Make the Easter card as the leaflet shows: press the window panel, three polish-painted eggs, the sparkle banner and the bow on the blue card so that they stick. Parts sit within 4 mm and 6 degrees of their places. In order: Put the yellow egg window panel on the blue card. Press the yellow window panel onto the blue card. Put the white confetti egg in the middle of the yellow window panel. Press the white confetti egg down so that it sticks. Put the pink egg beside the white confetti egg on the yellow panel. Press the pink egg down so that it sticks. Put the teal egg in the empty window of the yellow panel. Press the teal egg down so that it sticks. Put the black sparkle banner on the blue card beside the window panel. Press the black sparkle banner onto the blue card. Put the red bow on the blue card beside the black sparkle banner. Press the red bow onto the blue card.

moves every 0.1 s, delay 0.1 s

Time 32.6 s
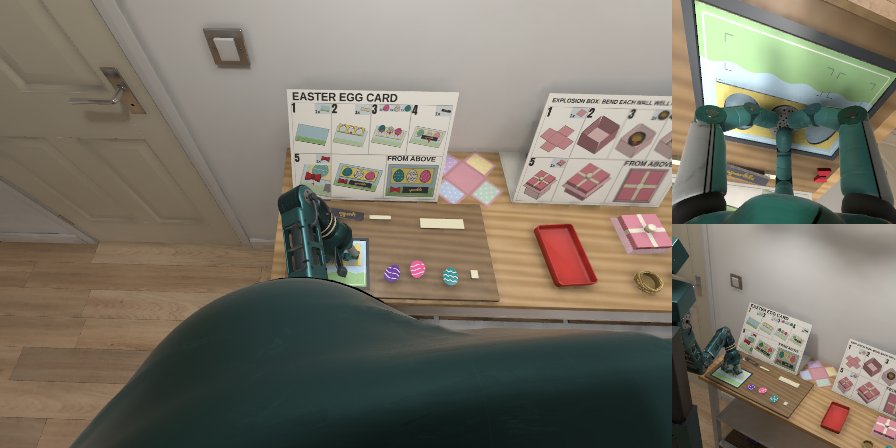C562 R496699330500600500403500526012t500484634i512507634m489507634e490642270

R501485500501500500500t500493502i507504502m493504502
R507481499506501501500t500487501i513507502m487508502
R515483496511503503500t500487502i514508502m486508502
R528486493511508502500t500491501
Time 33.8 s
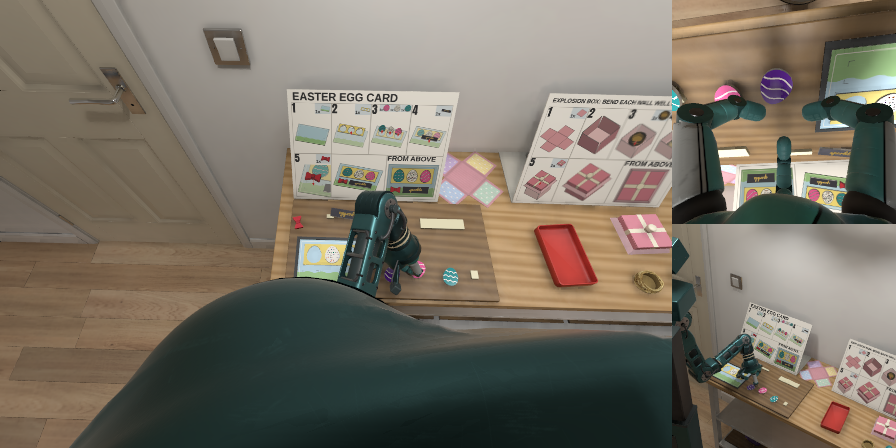C562 R539690322503599512425494565046t500469637i527516637m473515637e503643267

R533504496491513502500
R521507498492509502500
R510509499495505502500
R503506499
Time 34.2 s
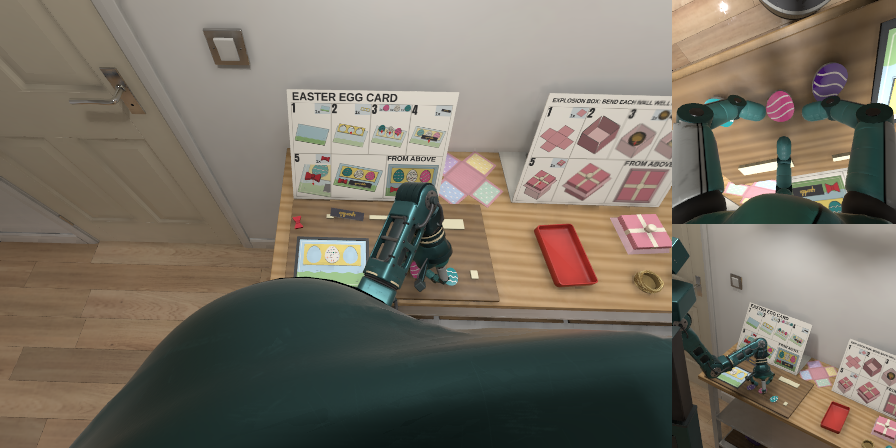C562 R551692320500600501437499577046t500469637i527516637m473515637e510639275

R500501500499500500500
R500500500
R500500500
hold
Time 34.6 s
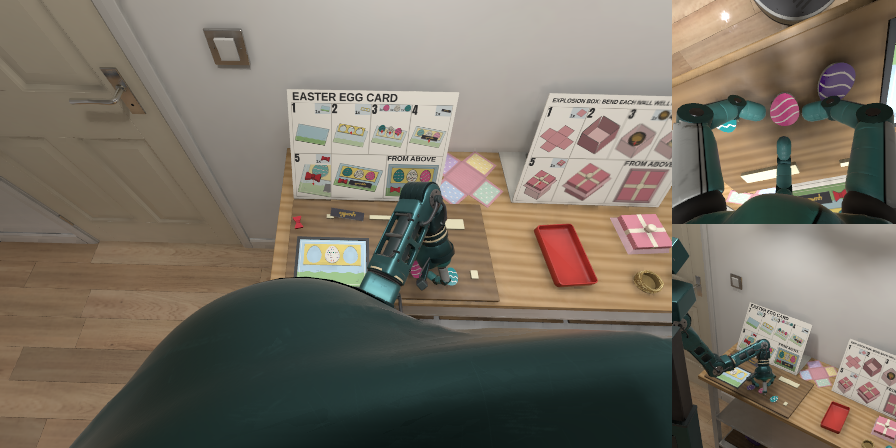C562 R552693320500600499437500578046t500469637i527516637m473515637e511638276

R499503500501500499500
R499507500502500499500
R499509500501501500500
R499510500499501500500
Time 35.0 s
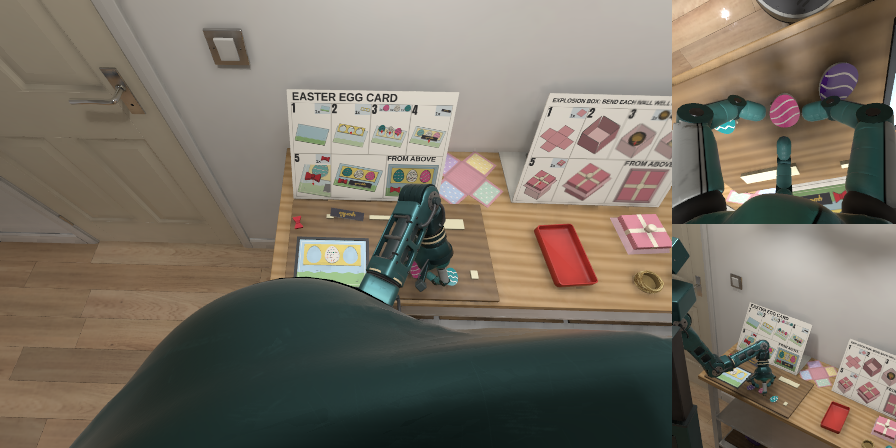C562 R551695320500600501437500578046t500469637i527516637m473515637e510639275

hold
R500502500
hold
Rt500504500i495497500m505497500
